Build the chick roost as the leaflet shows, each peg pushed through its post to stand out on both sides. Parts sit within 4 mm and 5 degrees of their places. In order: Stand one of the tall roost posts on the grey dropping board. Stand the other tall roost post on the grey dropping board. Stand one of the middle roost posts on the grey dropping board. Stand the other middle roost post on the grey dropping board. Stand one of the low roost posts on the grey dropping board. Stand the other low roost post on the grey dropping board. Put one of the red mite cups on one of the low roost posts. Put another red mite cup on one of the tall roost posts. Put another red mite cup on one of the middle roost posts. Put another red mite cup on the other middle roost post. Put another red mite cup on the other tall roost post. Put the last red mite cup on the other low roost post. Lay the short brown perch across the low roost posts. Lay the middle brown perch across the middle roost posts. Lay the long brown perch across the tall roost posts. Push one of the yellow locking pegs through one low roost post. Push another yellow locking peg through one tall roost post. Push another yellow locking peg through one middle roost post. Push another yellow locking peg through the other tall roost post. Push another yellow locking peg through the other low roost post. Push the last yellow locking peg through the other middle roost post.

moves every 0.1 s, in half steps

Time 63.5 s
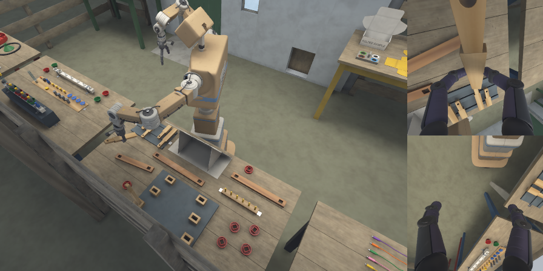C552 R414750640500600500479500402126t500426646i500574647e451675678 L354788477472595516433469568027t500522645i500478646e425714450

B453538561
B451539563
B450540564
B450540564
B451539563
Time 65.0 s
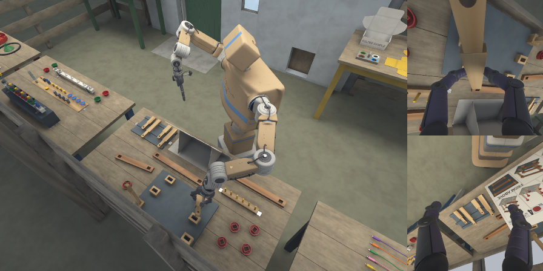C552 R449750544500600500531500405126t500426646i500574647e462676597 L479788374468595500408469525027t500522645i500478646e553714387

hold
hold
hold
hold
L498486490490502502500
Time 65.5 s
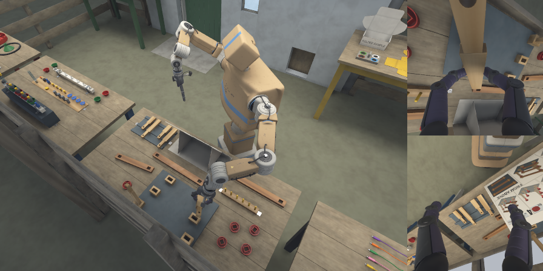C552 R449750544500600500531500405126t500426646i500574647e462675596 L480788373468595500408469525027t500522645i500478646e554714386

R503498503 L490474479479504502500
L479464467470506502500
L478460460463506504500
L478462454460506504500
L479466452459508505500
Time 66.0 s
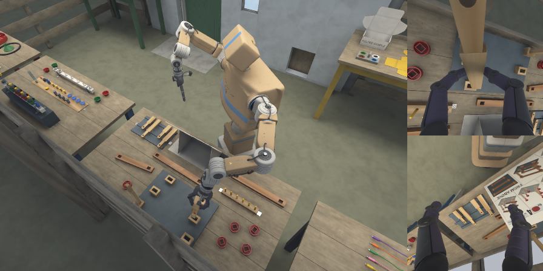C552 R449750544500600500531500405126t500426646i500574647e462675596 L474781364465591478411474537027t500522645i500478646e552712387

L476472453460508504500
L478478454460508504500
L476484453459508505500
L478492454459506505500
L479498455459506505500
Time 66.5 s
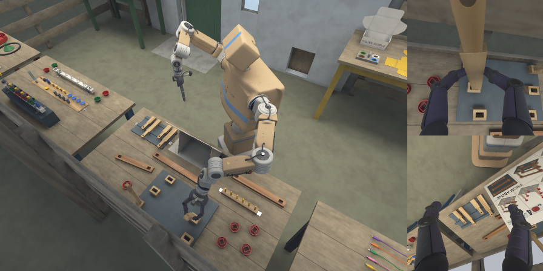C552 R449750544500600500531500405126t500426646i500574647e462675596 L468776350459577451414486550027t500522645i500478646e550712387

L479504455460508504500
L478510454460508504500
L479514455462506505500
L488526472475504503500
L498534490
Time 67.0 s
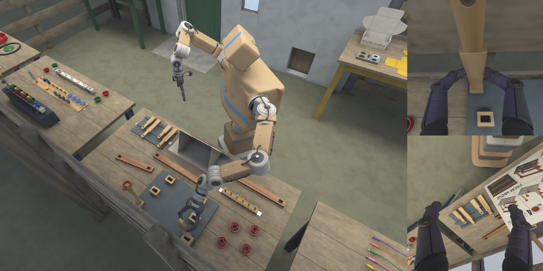C552 R449750544500600500531500405126t500426646i500574647e462675596 L462780338454557432417500556027t500522645i500478646e548718388

L503530503496502502500
L503518506
L502506504
hold
hold
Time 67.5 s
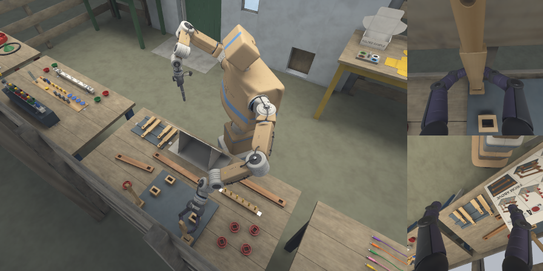C552 R449750544500600500531500405126t500426646i500574647e462675596 L462785338453556432418501557027t500522645i500478646e547720388

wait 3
L503494503
hold
Li500546472
L503496503
hold
hold
L502500504
L502504504
L502506504499498501500
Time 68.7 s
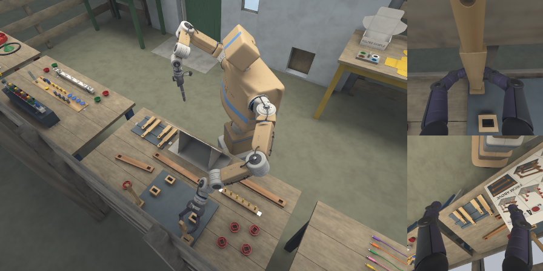C552 R449750544500600500531500405126t500426646i500574647e462675596 L462786338453556432418501557027t500522645i500478646e548720388

L500506506
L499506504
L500508503
L503508503
L503506503
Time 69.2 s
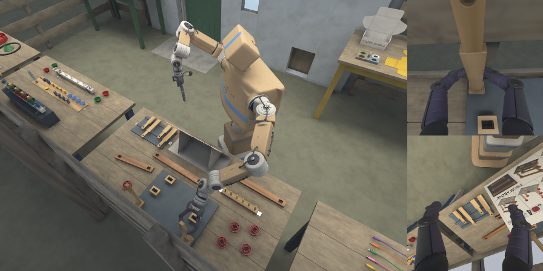C552 R449750544500600500531500405126t500426646i500574647e462675596 L462789338453555431417500556027t500522645i500478646e546722389

L503506503
L502506504
L502506504
L502506504
L503508503
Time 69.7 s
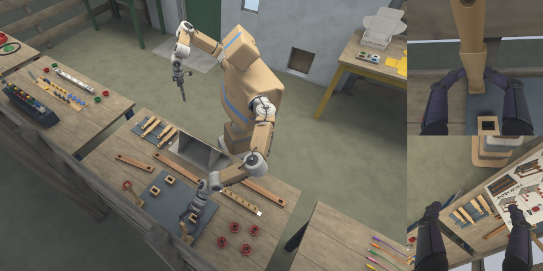C552 R449750544500600500531500405126t500426646i500574647e462675596 L462791338453555431417500556027t500522645i500478646e546723389

L503508503
L503506503
L502506504
L502506504
L502508504
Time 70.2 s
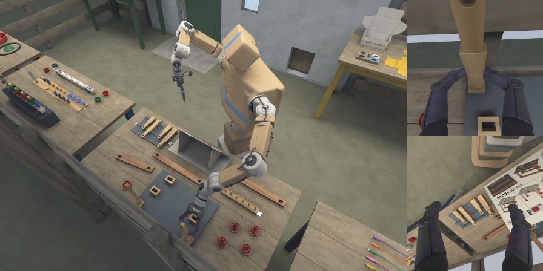C552 R449750544500600500531500405126t500426646i500574647e462675596 L462794338453555431417500556027t500522645i500478646e545725389

L503508503
L501506501
hold
L503500503
L503496503
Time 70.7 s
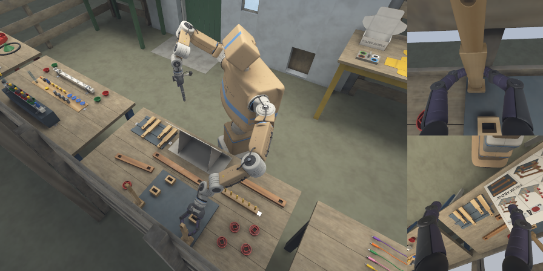C552 R449750544500600500531500405126t500426646i500574647e462675596 L462796338453555431417500556027t500522645i500478646e544725390

hold
hold
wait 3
Lt500481492i500528488
L503496503t500498500i500503500
Lt500502500i500498500
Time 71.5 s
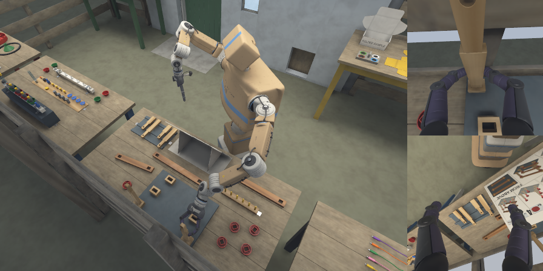C552 R449750544500600500531500405126t500426646i500574647e462675596 L462796338453555431417500556029t500523645i500477646e544725390

Lt500504500i500497500
Lt500507500i500493500
Lt500508500i500492500
Lt500505500i500495500
hold
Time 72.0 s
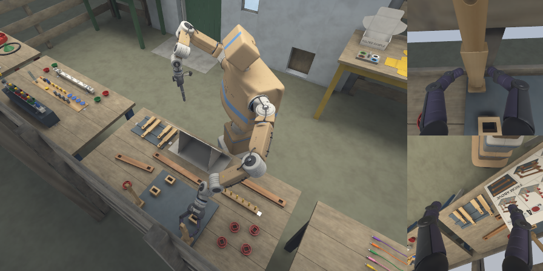C552 R449750544500600500531500405126t500426646i500574647e462675596 L462796338453555431417500556046t500532645i500469646e544725389

L504490507
L510480515
L518468528
L524460536
L524464553504502498500t500500501
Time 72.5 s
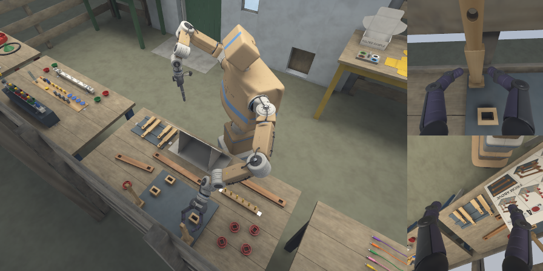C552 R449750544500600500531500405126t500426646i500574647e462675596 L465790343453555431417500556046t500532645i500469646e549722388

L518482575515508495500
L512496594527514492500t500499500
L510502600529516489500t500492498i500512497
L511504604531516488500t500496500i500503500
L511504604531514488500t500490498i500515497
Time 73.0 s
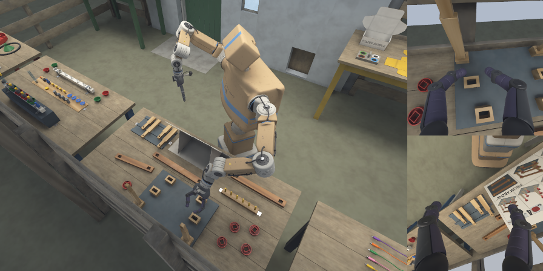C552 R449750544500600500531500405126t500426646i500574647e462675596 L469790367451572451424493565035t500527645i500475645e554719387

L513506606534514488500t500501501i500497502
L511506604532514486500
L510508603534512485500
L511510604533512482500e468490505
L511510602532510484500i500499500e468490505
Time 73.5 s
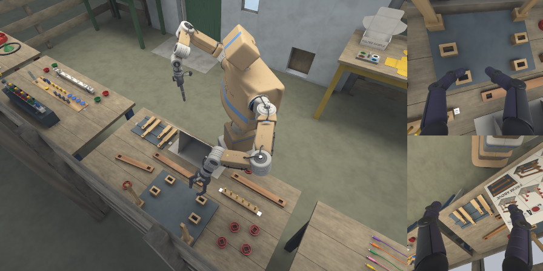C552 R449750544500600500531500405126t500426646i500574647e462675596 L472793393457587478431483570038t500527646i500473647e550717387

L511510593528508485500e466494509
L508508582527508487500
L507506562519506488500
L507504545514504491500
L505502524
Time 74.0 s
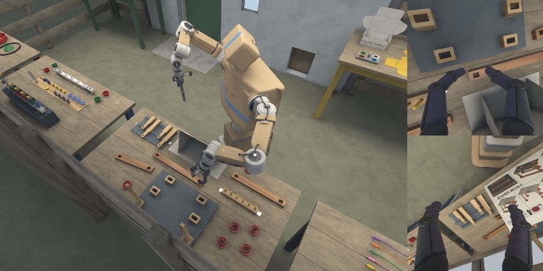C552 R449750544500600500531500405126t500426646i500574647e462675596 L474796410465593496432478570038t500527646i500473647e544717389

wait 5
L500496503
hold
hold
hold
L501498501 B501499501
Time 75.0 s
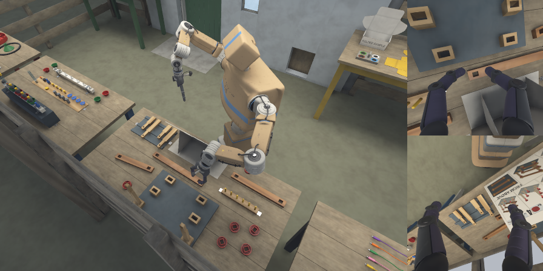C552 R449750544500600500531500405126t500426646i500574647e462675596 L473796410465594496432477570038t500527646i500473647e544717389

B505494502
B512486505
L497496506 B519477508
L496496507500500500500 B526469512
L497496506 B532462514
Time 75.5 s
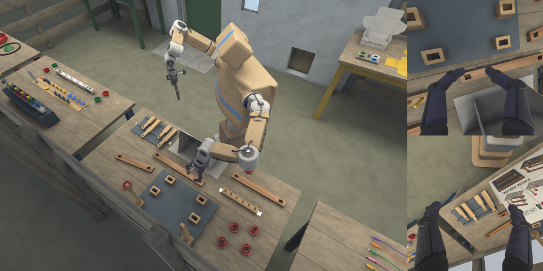C552 R437750549500600500534500406126t500426646i500574647e451676600 L465796415465594495430477568038t500527646i500473647e537717395

B537457516
B540453518
B543450519
B545448520
B546447520
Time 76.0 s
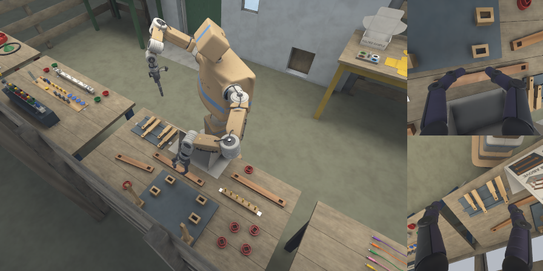C552 R407750558500600500540500408126t500426646i500574647e418675609 L444796426465593493426477563038t500527646i500473647e518717410

B545448519
B543450519
B540454518
B536458516
B531463513
